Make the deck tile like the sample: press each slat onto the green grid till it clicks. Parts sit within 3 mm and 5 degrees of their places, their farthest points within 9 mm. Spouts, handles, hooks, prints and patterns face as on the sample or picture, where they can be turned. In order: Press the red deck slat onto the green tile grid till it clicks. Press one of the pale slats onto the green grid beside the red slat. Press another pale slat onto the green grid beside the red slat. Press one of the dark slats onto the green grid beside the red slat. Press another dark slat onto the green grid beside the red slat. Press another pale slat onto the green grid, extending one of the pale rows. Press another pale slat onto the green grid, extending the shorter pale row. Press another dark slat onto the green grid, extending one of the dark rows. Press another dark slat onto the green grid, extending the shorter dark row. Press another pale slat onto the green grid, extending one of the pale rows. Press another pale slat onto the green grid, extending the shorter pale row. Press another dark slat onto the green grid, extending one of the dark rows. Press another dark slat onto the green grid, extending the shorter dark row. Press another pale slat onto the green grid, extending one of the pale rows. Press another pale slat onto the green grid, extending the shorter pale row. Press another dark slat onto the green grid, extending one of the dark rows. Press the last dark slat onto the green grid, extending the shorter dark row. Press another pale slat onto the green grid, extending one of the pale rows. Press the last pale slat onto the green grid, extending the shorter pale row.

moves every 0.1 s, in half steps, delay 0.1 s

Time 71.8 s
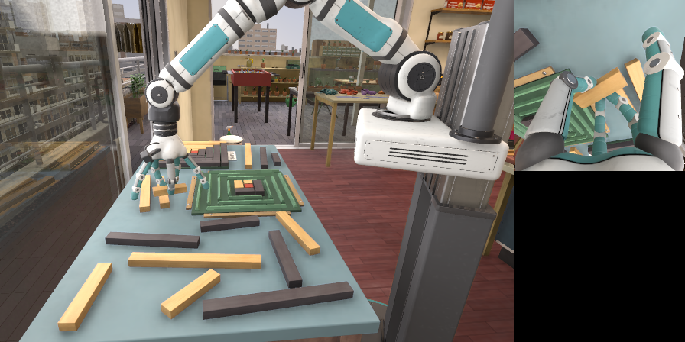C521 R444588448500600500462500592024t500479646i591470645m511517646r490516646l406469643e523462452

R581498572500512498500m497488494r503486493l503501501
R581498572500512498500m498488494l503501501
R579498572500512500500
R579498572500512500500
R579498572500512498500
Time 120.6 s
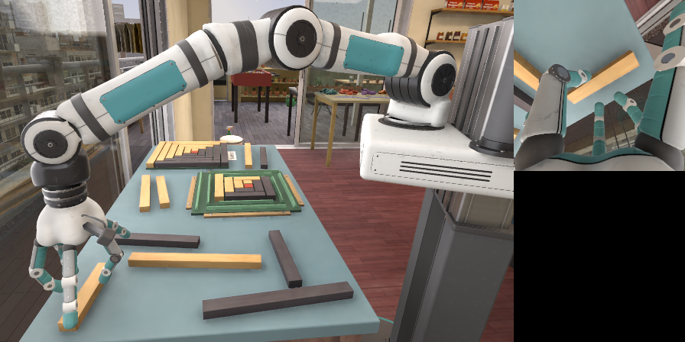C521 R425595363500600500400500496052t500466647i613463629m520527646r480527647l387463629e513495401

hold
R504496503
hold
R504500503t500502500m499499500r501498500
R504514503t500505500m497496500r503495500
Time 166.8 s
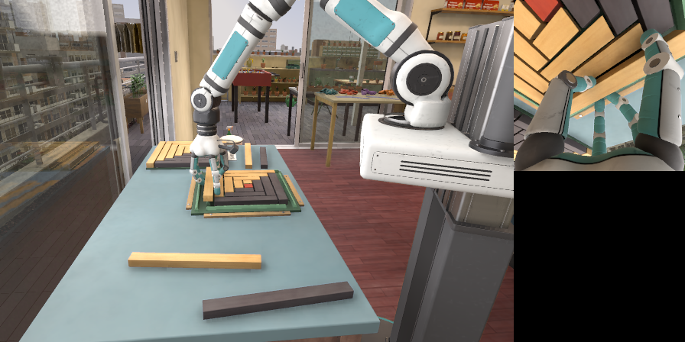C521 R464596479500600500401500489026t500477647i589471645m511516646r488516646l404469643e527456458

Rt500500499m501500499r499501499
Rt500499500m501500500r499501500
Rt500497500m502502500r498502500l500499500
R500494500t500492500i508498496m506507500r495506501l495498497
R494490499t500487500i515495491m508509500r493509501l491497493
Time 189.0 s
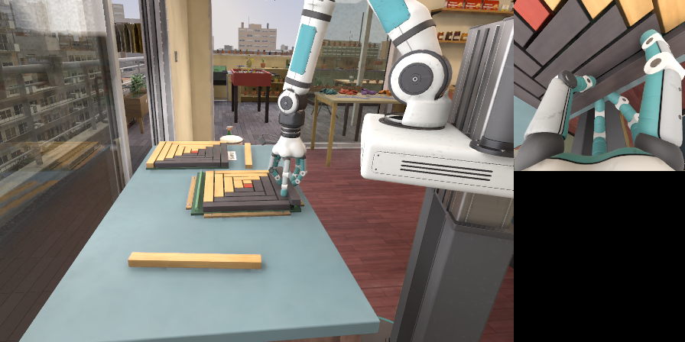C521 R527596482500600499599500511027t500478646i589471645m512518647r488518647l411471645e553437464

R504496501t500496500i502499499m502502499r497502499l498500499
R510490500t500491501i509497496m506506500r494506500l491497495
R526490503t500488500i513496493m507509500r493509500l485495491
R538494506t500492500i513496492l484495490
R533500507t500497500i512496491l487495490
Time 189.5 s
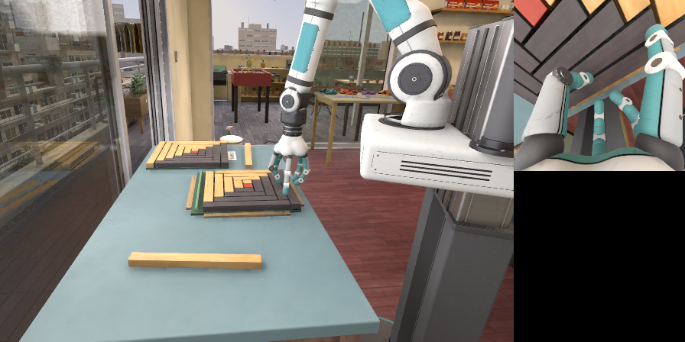C521 R529595482500600499599500511042t500469647i597469641m517523646r483523646l403469641e555436463

R523506505i511496491l491497493
R514514501l494498495
R506524501i505498496
R504532501
R506540499
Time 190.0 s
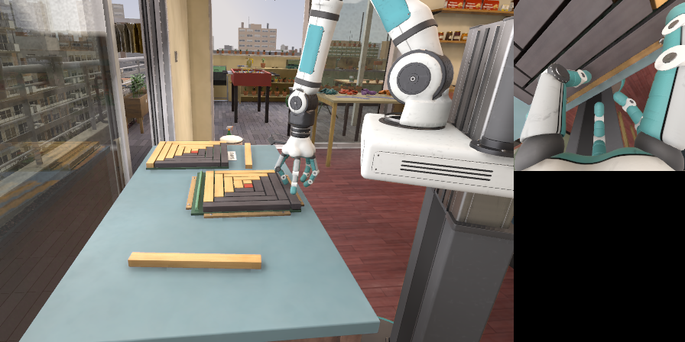C521 R534597483498600500599502511050t500468644i612464630m520527646r480527646l388463630e556437466

R508540500t500497504
Rt500495506
R499500504500500500500t500491507m502503501r498503501
Rt500490507m502503500
hold
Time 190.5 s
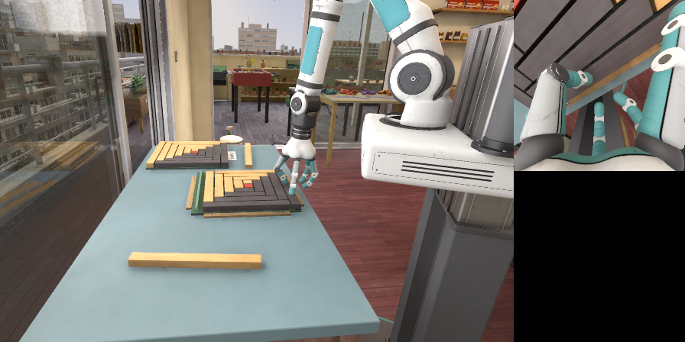C521 R533597483494600501599506510051t500467646i613463630m520527646r480527646l387463630e557436466

Rt500498500r499501500
hold
Rt500499499
R504504499
R504500499
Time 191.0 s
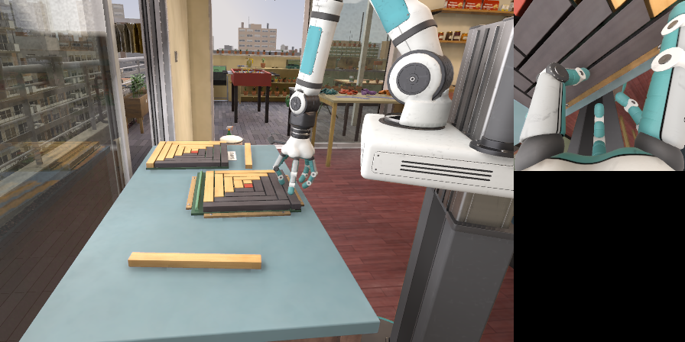C521 R532597484495600501599505510058t500462647i613463630m522530646r478530647l388463630e556436466

hold
hold
hold
Rt500501501
hold
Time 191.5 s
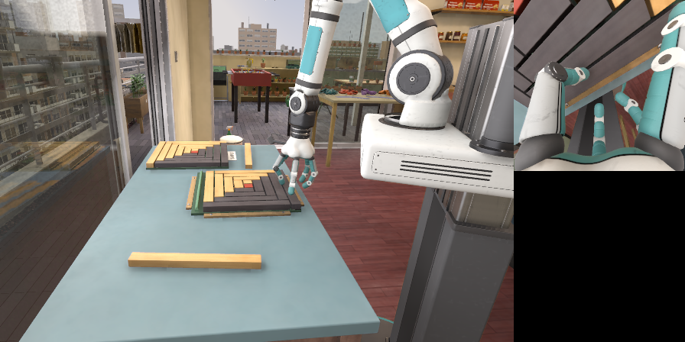C521 R533597484496600501599504511058t500462647i613463630m522530646r478530647l388463630e556436466

Rt500501500r501499500
R502496498499500496500t500504500m498498501r502498500
R502490498498500491500t500505499m499498500r502497499
R502486500500500492500t500510497i498501502m496494498r505493498l502501502
R504486501499500494500t500502499m500499500r501500500
R504488499500500490500t500498501i501500499l499500499
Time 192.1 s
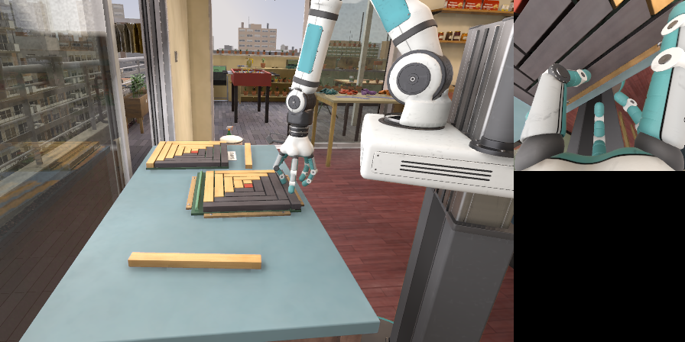C521 R533595483501600500599499511047t500469645i612464630m519526646r481525646l388464630e557435464

R505494495501500484500m501502501
R505498495502500482500m500501500r499501500
R504502499503500486500r499500500
R502512498502500492500
R502526498
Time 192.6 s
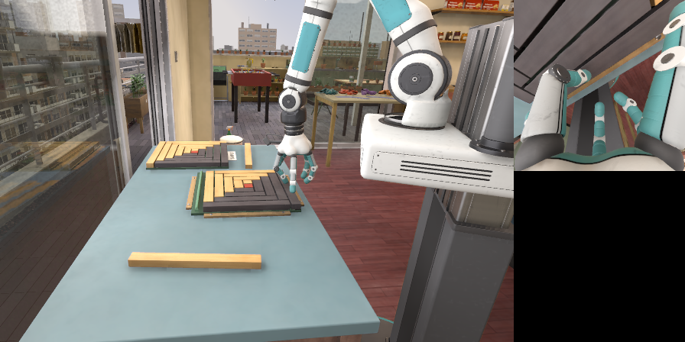C521 R534594483513599501599487510052t500466647i613464629m520528646r480527646l387464629e554436463

R504532501
R508542500
R512542500t500493504
Rt500490507
R518532500t500485510
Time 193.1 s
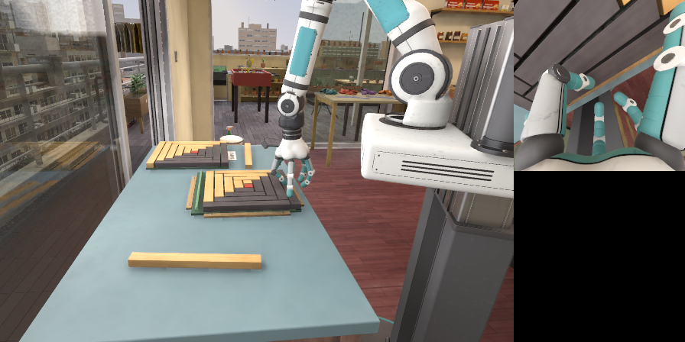C521 R532598483510599502599490511045t500477639i613464629m520528646r480527646l387464629e551438465

Rt500483511
Rt500481512
R520534500t500479512
R518538500t500477513
R518540500t500477513
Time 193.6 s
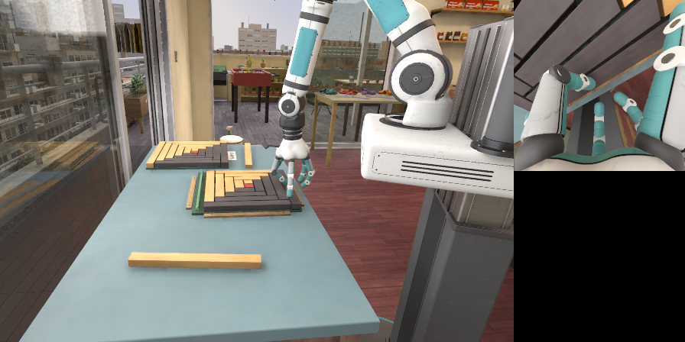C521 R532598483509600502599491511045t500476639i613464629m520528646r480527646l387464629e551438465

R500500502500500500500t500471513m501501500r499501500
Rt500469513
R497510504t500471508
Rt500474506
hold
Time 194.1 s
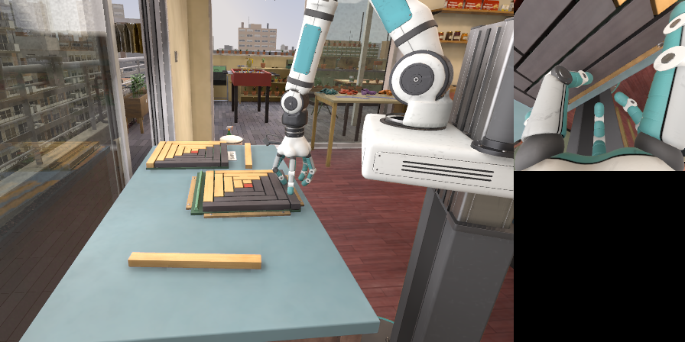C521 R532596483506600502599493511051t500470646i613464629m521528646r479528646l387464629e554437464

Rt500474505
R495512497501498496500t500473505
R490508488500494498500
R476502468498486498500t500473504
R462494447498478500500
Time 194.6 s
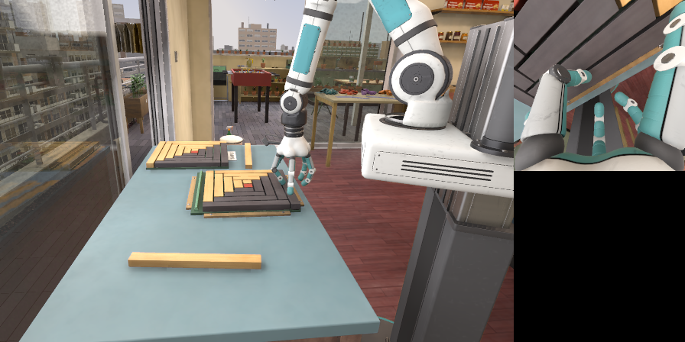C521 R531596482506600502599493513055t500464648i613464629m521529646r479528646l387464629e553437463

R450488428500470502500t500479503
R450484418497464504500t500501500
R448482418497462504500t500517497
R447486420497462504500t500519497
R448492418495462503500t500513497
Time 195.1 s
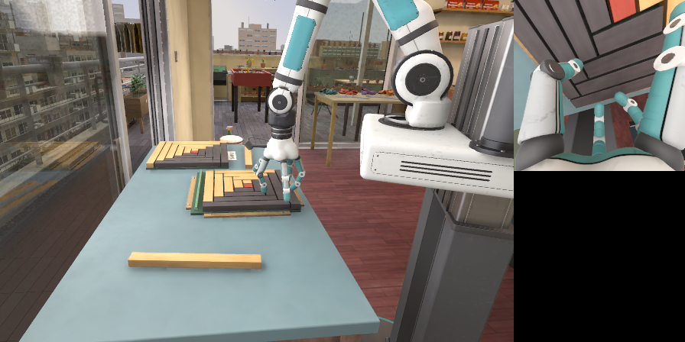C521 R518592463504600503592495540064t500451650i613464629m521529646r479528646l387464629e550435450

R446496417495464503500
R446500417497464504500
R446500417498462502500t500501500
R447498420498462502500
R447498420498464502500
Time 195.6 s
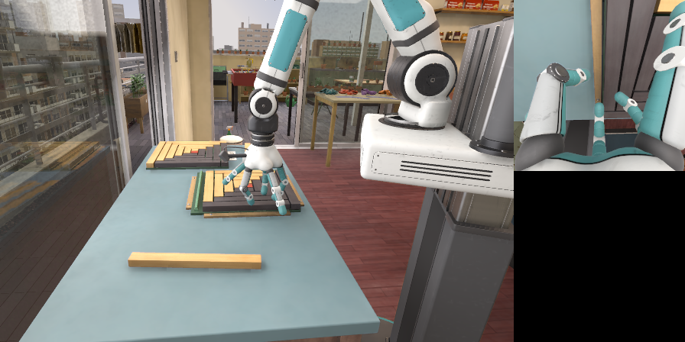C521 R503592440502600502572497570055t500464647i613464629m521529646r479528646l387464629e545436437

R447498420498464500500
R447500420498464500500
R447500420498464502500
R447498420498464502500
R447498420498464502500
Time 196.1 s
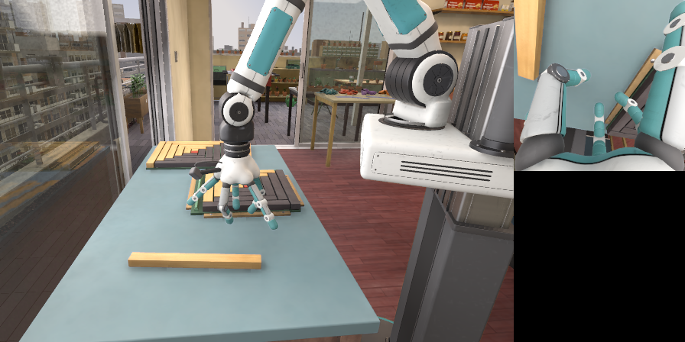C521 R488592418502600502544497590055t500464647i613464629m521529646r479528646l387464629e539441426

R447498420500464500500
R449500420500464500500
R451502422498466502500
R460508436498472502500
R471514455500478502500
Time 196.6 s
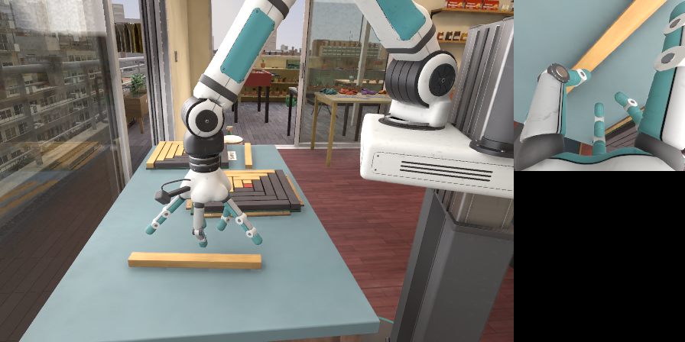C521 R474592395501600503511497599055t500464647i613464629m521529646r479528646l387464629e533449415

R485518476500488500500
R494518491498496500500
R500516498
R502510500500500502500
R504504503
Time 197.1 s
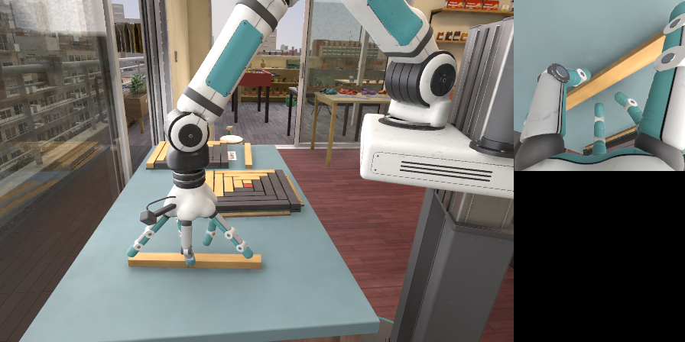C521 R469597388501600502500498600055t500464647i613464629m521529646r479528646l387464629e529455411

R504500503
hold
R502498500
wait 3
R502498500
hold
hold
R504508501496500501500t500501500
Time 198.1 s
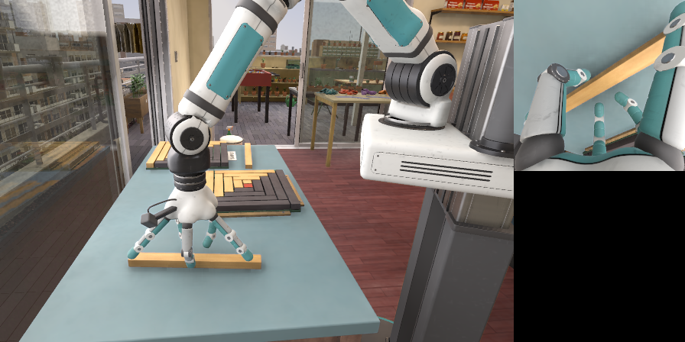C521 R469598388500600502500498600055t500464647i613464629m521529646r479528646l387464629e529455410

R505516503t500505500m498497500r502497500
R505518503t500508500m496494500r505494500
R506512501498500500500t500510500m494492500r506492500
R504506501t500511500m493491500r507491500
Rt500506500m493491500r507491500
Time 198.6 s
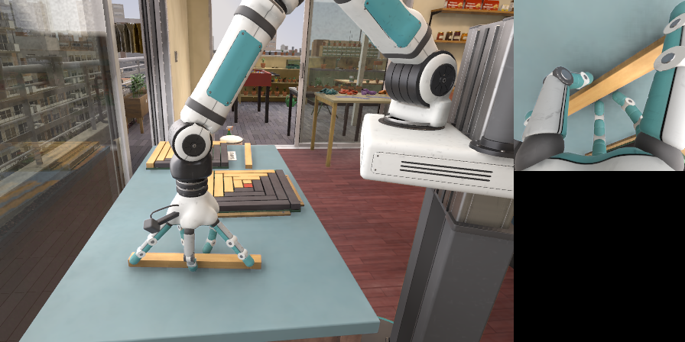C521 R470601388500600500500500600042t500472647i613464629m517524647r483523647l387464629e527457410

Rt500506500m497496500r503496500
Rt500502499r501499499
Rt500508496i498500502m498496497r502496497l502500502
Rt500513492i494502505m494491494r506490494l506502505
R502494500t500517490m492487492r508487492
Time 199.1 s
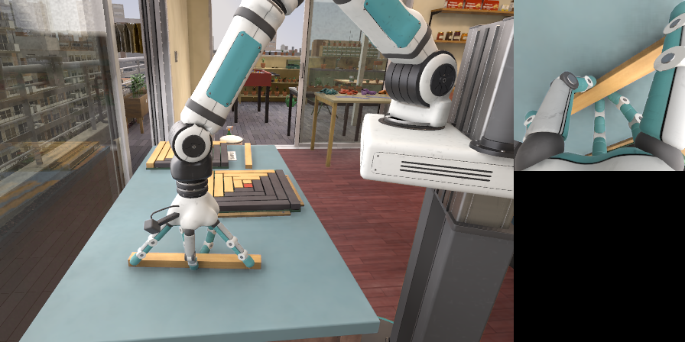C521 R470602388500600500500500600028t500478647i613464629m512518647r488518647l387463629e527457410

R502490500t500516491i494502505m493488493l506502505
R504478503i494502505l506502505
R504464503i494502505m495488494r506488494l506502505
R504454509i494502504r505487494l506502504
R506452522i494502504l506502504
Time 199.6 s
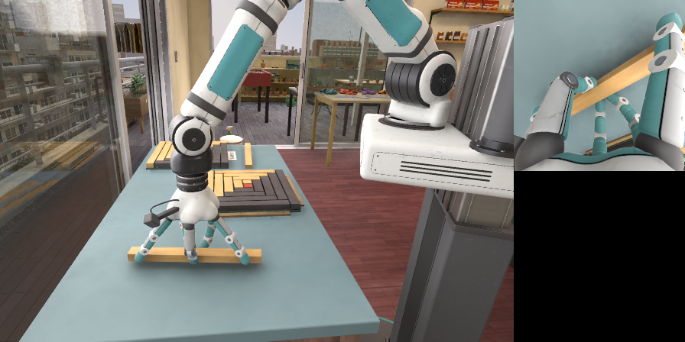C521 R470598388500600500500500600025t500480646i604467637m511518646r489517646l396467637e529455411

R508456549500498500500i494502504l506502504
R513464574i493502504m496487494l507502504
R518478592500498500500
R520492600500498500500
R520498602500498500500i497501502r504487494l503501502
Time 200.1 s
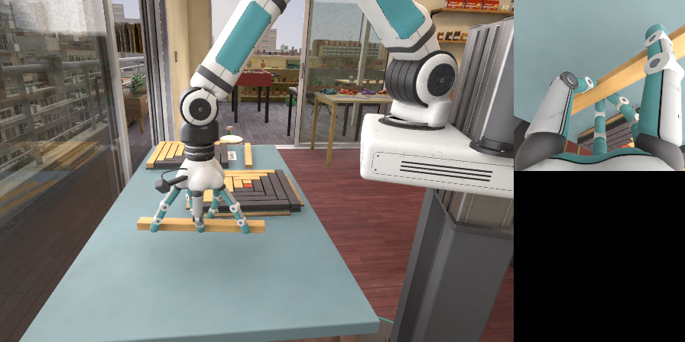C521 R472588403500600499499501600025t500480646i594470643m511517646r489517646l406470643e535446420

R518498602502496500500
R519498604
R519498604500498500500
R520498602500498500500i500500499m496487493r503486493l499500499
R520498602502498500500
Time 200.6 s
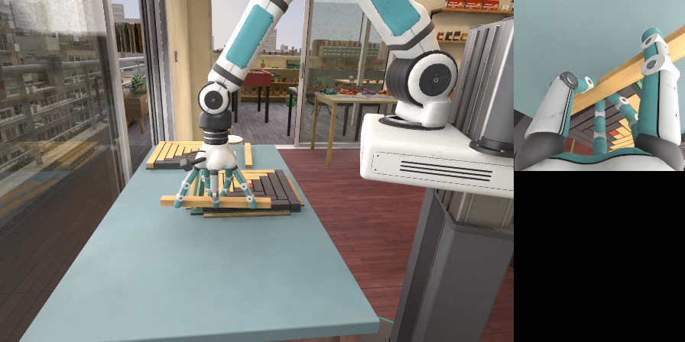C521 R477588432500600499496501600025t500480646i591470645m511517646r489517646l409470645e537443434

R519498604502498500500
R519496604i498500501m497487494l502500501
R519496604500496500500
R520498602
R520498602502498500500
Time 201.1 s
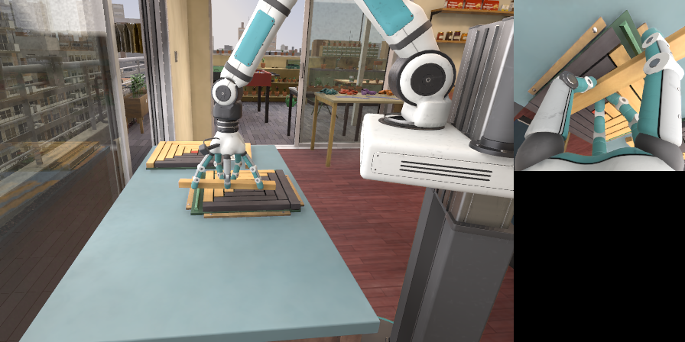C521 R481588460500600499493501600025t500479646i590471645m511517645r489516646l409470645e539442448

R520498602502498500500
R519498604m498487495r503487494
R519498604502498498500
R520498602
R518498602500498500500
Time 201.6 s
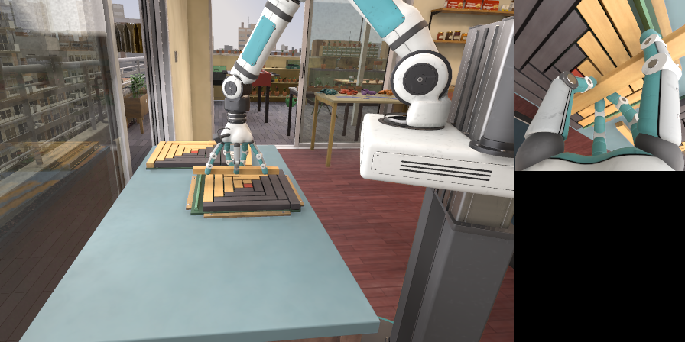C521 R486588489500600499491501600025t500479646i589471645m511517646r489516646l410470645e541444461

R518502600500496500500
R519506596m498486494r502486494
R515512575502498500500
R510518551
R507522526
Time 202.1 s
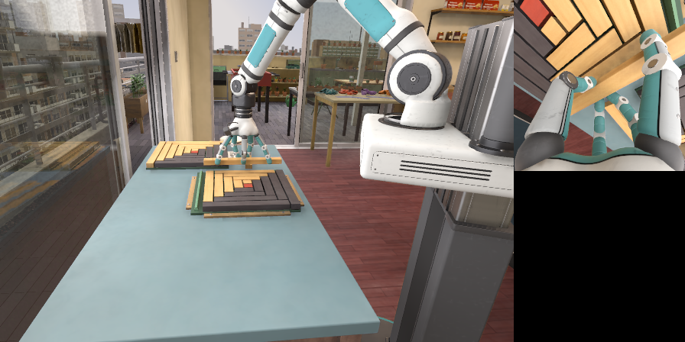C521 R490589514500600499489501599025t500479646i589471645m511516646r488516646l410470645e543449474

R502522509
R502518500
R502512498
hold
hold
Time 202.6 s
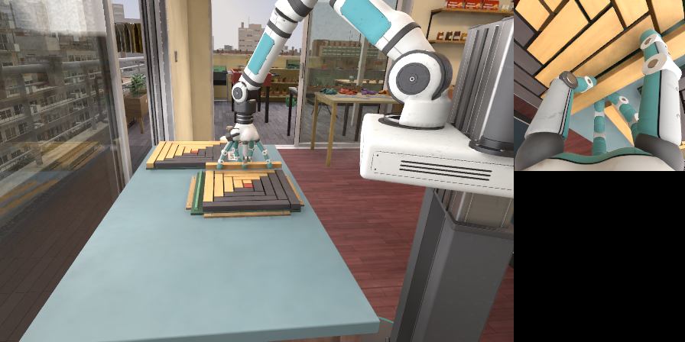C521 R491595518500600500489500599025t500479646i589471645m511516646r488516646l410470645e541453478

R500498500
R500498500m499486493r501487494
Rt500513494m497491496r503491496
R502502498t500504498m500497499r500496499
R504506499t500500499m500501500r500501500
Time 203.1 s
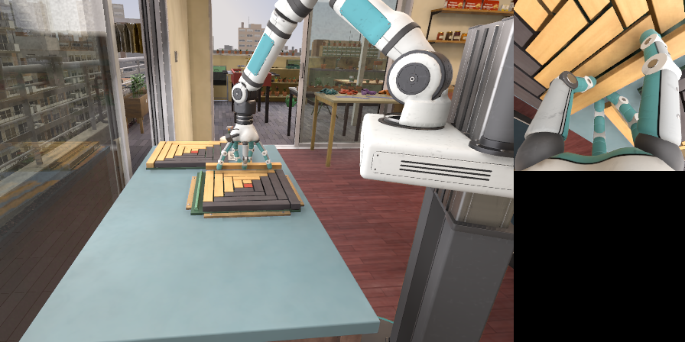C521 R491596518500600500489500599025t500478647i589471645m511516646r488516646l410470645e540454478

R504504499t500500499
Rt500500499m501501500r499501500
Rt500499500
Rt500497500m503502499r497502499
R502494502t500492501i508498496m506506500r495505500l492498496
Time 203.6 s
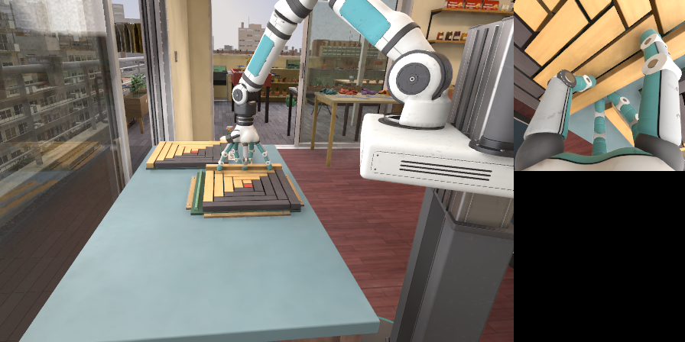C521 R491596518500600500489500599029t500477646i589471645m512519646r487518646l410470645e540454478

R500490508t500487501i513496492m507509500r493508500l487496492
R497490524t500491501i513496492r495508501l484495489
R497494534t500496500i513496491l486495489
R499500533i511497492l489497492
R499504522i509497493r499501500l493498494
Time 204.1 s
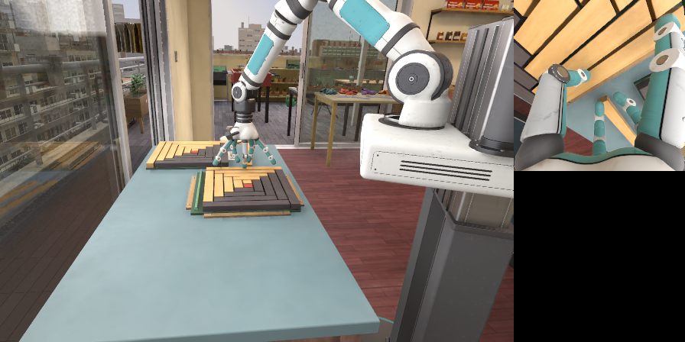C521 R490595524500600500489500599051t500465647i607465634m519527646r481527647l391464632e541455481

R500512510t500501500i506498495
R502522502
R502536500
R502550500
R502552502t500499502
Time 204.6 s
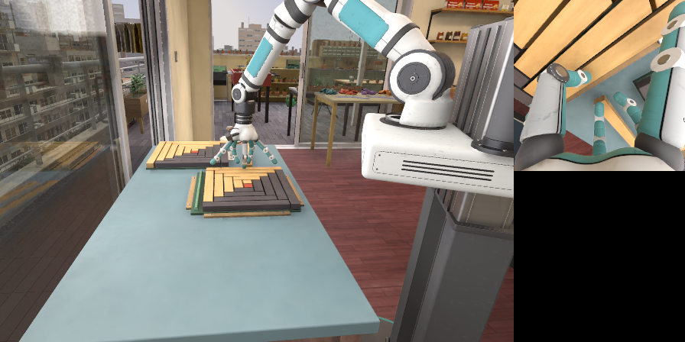C521 R490597525500600497489503599050t500468643i613463629m520527646r480527647l388464629e539458483

Rt500497504
hold
Rt500495506
R501544506t500494507
R503536507
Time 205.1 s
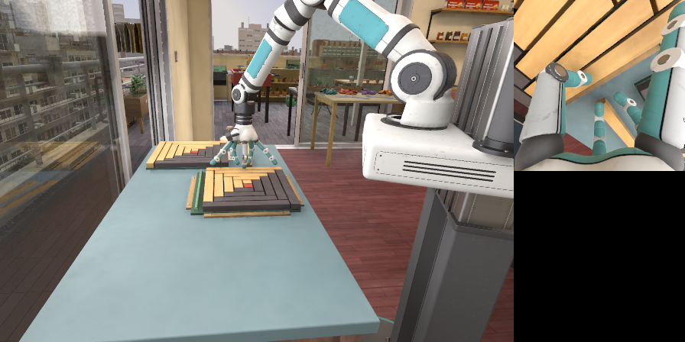C521 R490598525500600495488505599050t500469643i613463629m520527646r480527647l388464629e539459484

R503528505t500494507
R502512502t500494506
R502496502
R503480505510498500500
R503466507508492502500
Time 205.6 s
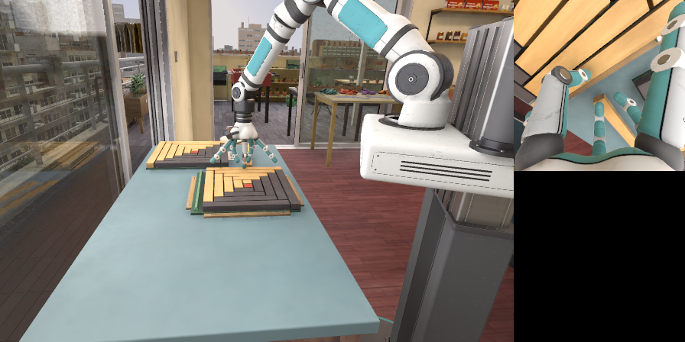C521 R490596526500600497488503599053t500464650i613463629m520527646r480527647l388464629e540458483

R503462515504484501500t500502498
R505472526502474500500t500504496
R505488536502468500500
R506496540502464500500
R504498540500462500500
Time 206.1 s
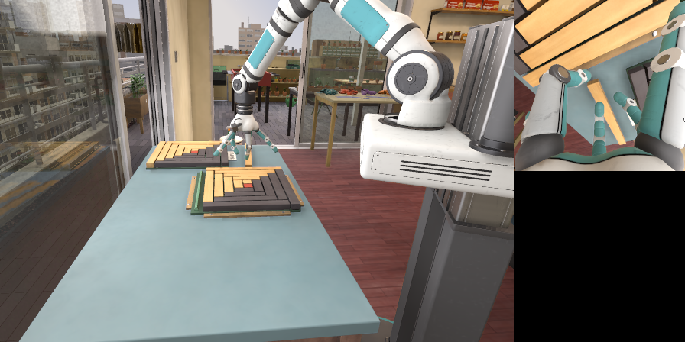C521 R490589533500600500467500594052t500466647i613463629m520527646r480527647l388464629e543455482

R504498538500462500500
R504500540500464500500
R504500540500464500500
R504498540500464500500
R504498538502462500500
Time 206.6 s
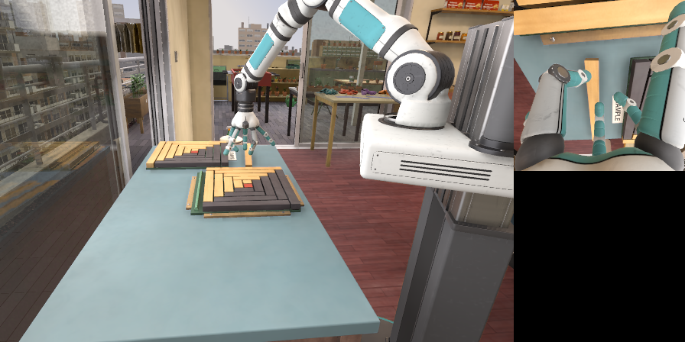C521 R491589544500600499436501577052t500466647i613463629m520527646r480527647l388464629e543459488

R504500538502462500500
R504498540500464500500
R504498540500464500500
R504498538500462500500
R504500538500462500500
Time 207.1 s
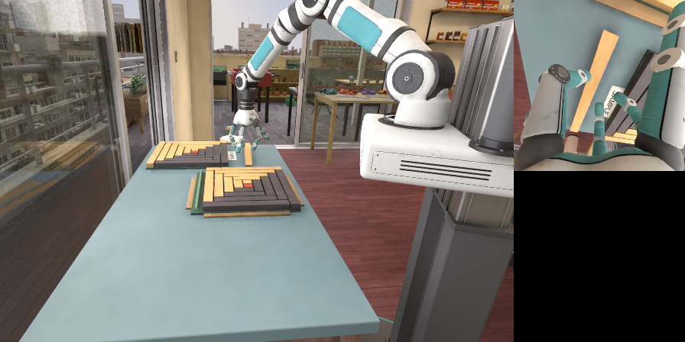C521 R492589555501600499413501549052t500466647i613463629m520527646r480527647l388464629e544464493

R504498540502464500500
R504498540502464500500
R504498538500464500500
R504502538500464500500
R503504535502466500500
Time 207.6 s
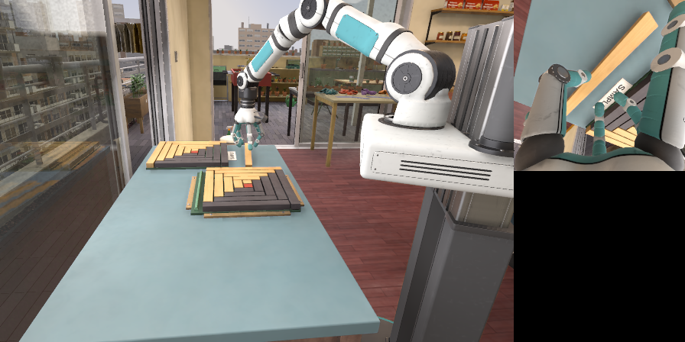C521 R492590567501600500401501512052t500466647i613463629m520527646r480527647l388464629e544472499

R503510527500472500500
R502514519500480500500
R502518509
R502518500502498500500
R502514498
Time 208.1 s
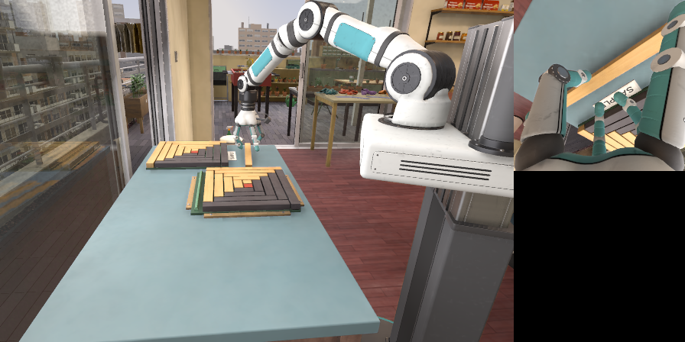C521 R493594572501600500400501496052t500466647i613463629m520527646r480527647l388464629e544478502

R500508498
R500504498
hold
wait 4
R501496496
hold
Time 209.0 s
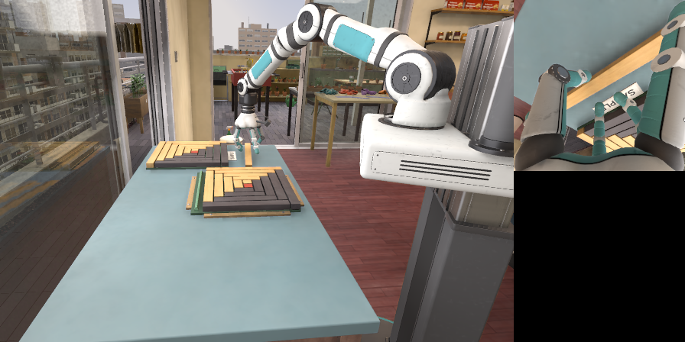C521 R492596572501600500400501496052t500466647i613463629m520527646r480527647l388464629e544479502

hold
hold
R503514496t500503500m499498500r502497500
R503530496t500507500m497495500r504494500
R503530496t500510500m495492500r506492500
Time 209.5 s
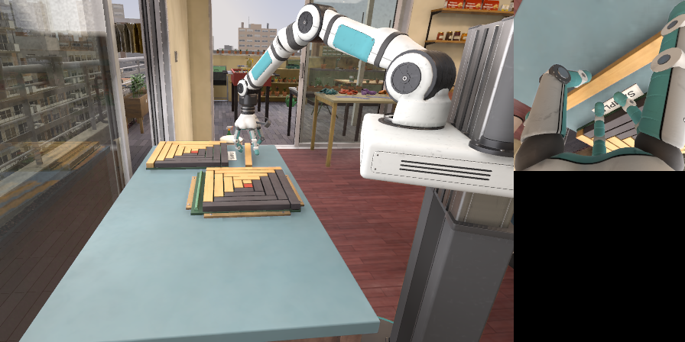C521 R493598571501600500400501496049t500468647i613463629m519527646r481526647l388464629e544479502

R502518498t500511500m493491500r507491500
R502508498t500505500m493491500r503496500
Rt500505500m497496500r503495500
Rt500502499m500499499r501498499
R500498498t500508496i499500501m498496497r504494497l502501502
Rt500514493i496501504m494491494r507490494l505501504
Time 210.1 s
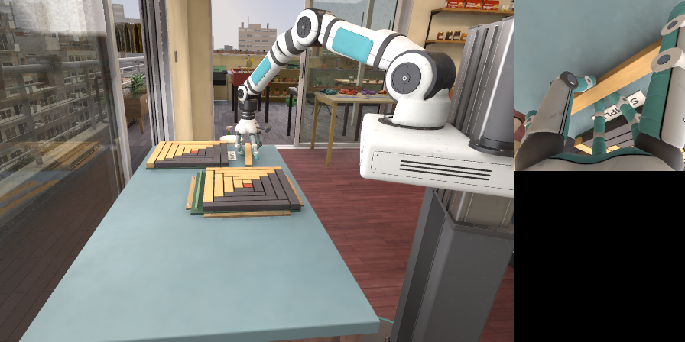C521 R493602571501600500400501496028t500478647i613463629m513518647r487518647l388464629e543482503

Rt500517491i493502506m492488493r508487492l506502505
R500494498t500516491i493503506l506502505
R500488498i494502505m494488494l506502505
R502476498i494502505m495488494l506502505
R503464496i494502504m496488494r505487493l506502504
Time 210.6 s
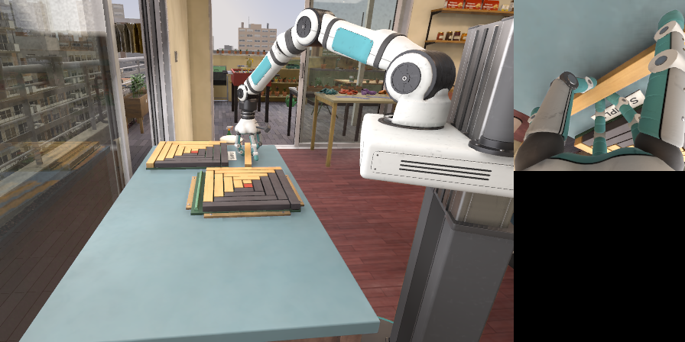C521 R493601571501600500400501496025t500480646i605466636m510517646r489517646l395466635e543482503

R500454490500498500500l506502504
R494450480i497501502l507502504
R484456458i495502503m496488494r504487494l507502504
R475466435i495502503l507502504
R468480420500498500500i496501502m497488494l506502503
